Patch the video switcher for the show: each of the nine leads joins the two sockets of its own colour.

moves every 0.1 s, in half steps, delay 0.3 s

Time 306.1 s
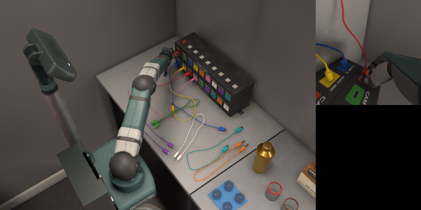C552 R505840611572549549441506581003t521537623i516564626m507545563e468770487

R526504505
R517502506t501538478i509456474
R503500504502500500500t501539477i509455473
R495500505t500523490i505473489
R495500505500500500500t500503499i500497499
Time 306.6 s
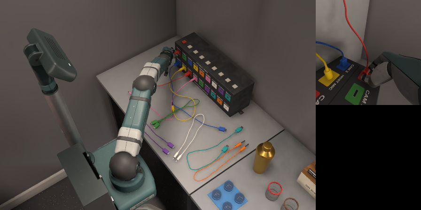C552 R505840611572549549441505581003t521537623i516564626m507545563e468770487

R498500504500500500500t500499500i500503500
Rt500498499i500505500
R500500502t499493500i500508500m500500502
Rt497492500i501505500m500499505
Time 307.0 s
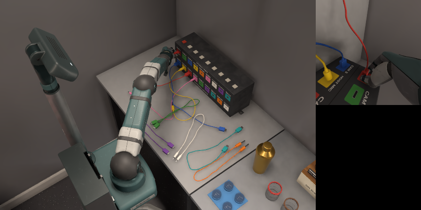C552 R504840611571550549441505580005t520534624i515564626m507545563e467769487

Rt495492501i500502500m499500506
Rt496496501i500499500m499500506
R491494491m499500506
R469482476500496500500t499501500m500499504
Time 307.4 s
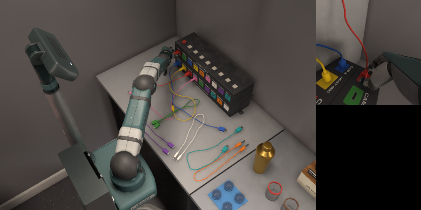C552 R504840612571550550440505580017t518525624i516571626m507544567e467770487

R445468459500494502500m500499504
R427460444497494506500m500500502
R432468435491502519500
R456486432482520546500
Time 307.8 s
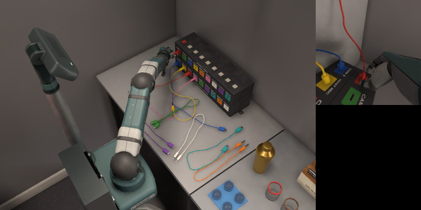C552 R497837607570550552438505579017t515524624i515570626m506543573e464761484

R483504431473538565500
R493514432468550573500
R497518433466560572500
R499520433467566568500
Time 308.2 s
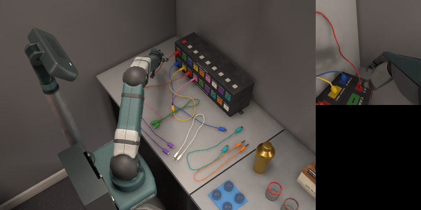C552 R486834592557573537449497586017t515524624i515570626m506544574e461746477

R501522434465572564500
R501522432464576558500
R501524432465578552500
R499526429464582546500
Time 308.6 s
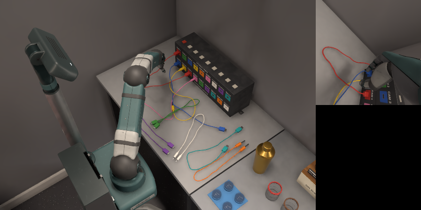C552 R484839576519598496495505600017t515524624i515570626m506544574e463742474

R499528427463586540500
R501528428461588533500
R500528425460588527500
R498528423459588521500
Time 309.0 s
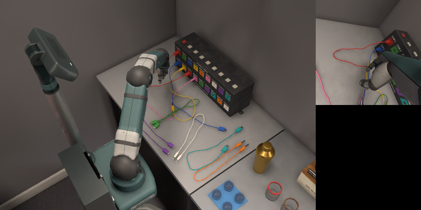C552 R482845560475593473546536581017t515524624i515570626m506544574e466743474

R498528423456588514500
R496528423455588508500
R492526422451586502500
R490526422450584496500
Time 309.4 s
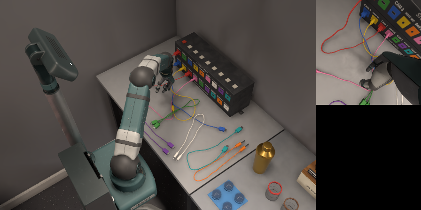C552 R480850544442578475574563524017t515524624i515570626m506544574e469744474

R490526424449580487500
R488526424446578483500
R485524426443572476500
R483524427441568470500
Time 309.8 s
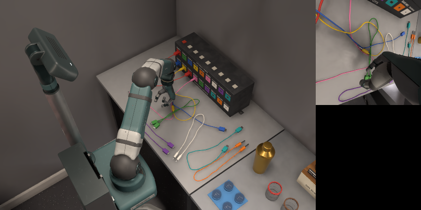C552 R479855527433573489569556454017t515524624i515570626m506544574e470746475

R484522433446558469500
R489518448457542472500
R492512467470526480500
R496506485
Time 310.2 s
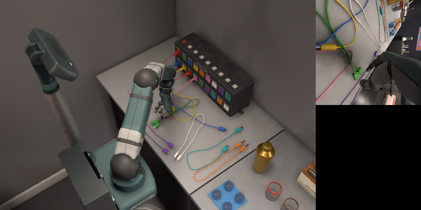C552 R476860512444582488541515410017t515524624i515570626m506544574e471752478

R498502498496502498500
hold
hold
R495508493494492511500t500494500i500505500
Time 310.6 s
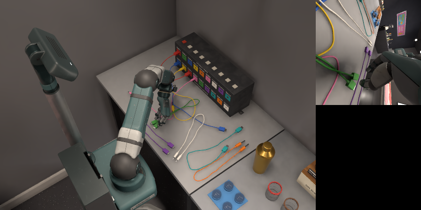C552 R476862507450585484530500405017t515524624i515570626m506544574e471755480

R490516485489484525500
R489520478485478534500
R487524476485478538500i500502500
R488528480488484531500
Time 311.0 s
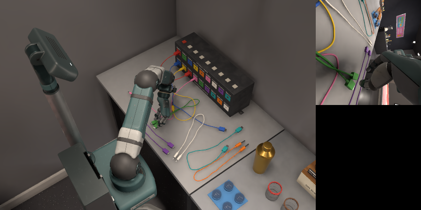C552 R475863506446582479534499406021t515522624i515572626m506544574e471756481

R494532487491490521500
R497528494
R498520500
R497510508500498500500
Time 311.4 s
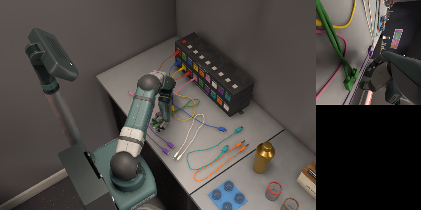C552 R472868501432564464547499412026t515519624i515575626m506544574e472767484

R496504516
R495504522500496500500
R499504522
R508504519502500500500
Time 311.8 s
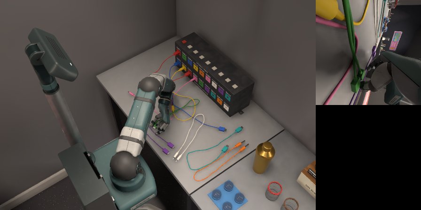C552 R471871502431562461549499413025t514519624i515575626m506544574e472773486

R518502514500504500500
R523502513t504498501
R521504511500504500500t503505501i500495500
Rt501505500
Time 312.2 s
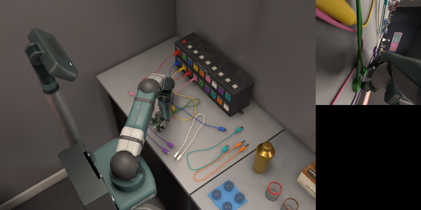C552 R472872506431562461549500413025t513519624i515575626m506544574e473777487

R504500501t500506500i499494500
Rt500506500i500494500
Ri500494500
Rt500506500i500494500
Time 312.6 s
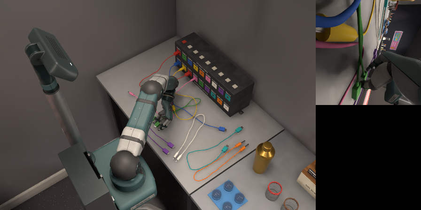C552 R475872508430561463547500412019t515523625i515571626m506544574e474779487

Rt500506500i500493500
Rt500506500i500493500
Rt500502499i500497499
Rt501505498i501494498m500500499
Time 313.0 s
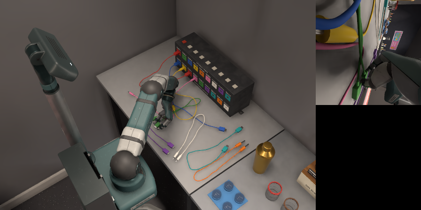C552 R475872508430561463547500412010t515529625i515564626m506544574e474779487

Rt501507498i501493498m500500497
Rt501505499i501496499
Rm500500497
Rm500500497
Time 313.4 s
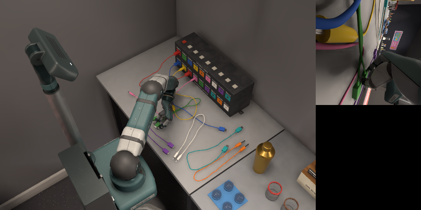C552 R475872508431562463547500412008t515529625i515562626m506544574e474779487

Rm500500497
Rt500504499i500497499
Rt500501500i500499500m500500501
Rt500499500i500501500m500500502
Rt500496500i500503500
Rt500495500i500505500
